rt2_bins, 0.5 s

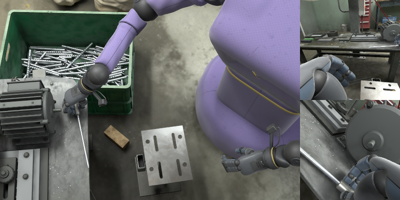R 635 -483 437, 2 0 -100, 81 -59 2, 12, tips 18 29 104, 26 56 106, 7 56 106. L 482 54 570, -14 -54 -83, -97 26 0, 36, tips 16 -15 105, 26 -66 107, 7 -66 107. Camera 924 53 1730, -34 -25 -91, -62 78 2

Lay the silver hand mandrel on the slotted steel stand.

0 116 140 151 115 110 129 255 128 130 127 128 126 127 128 126 128 128 128 128 128 128 128 145 128 128 128 128 128 128 128 128 128
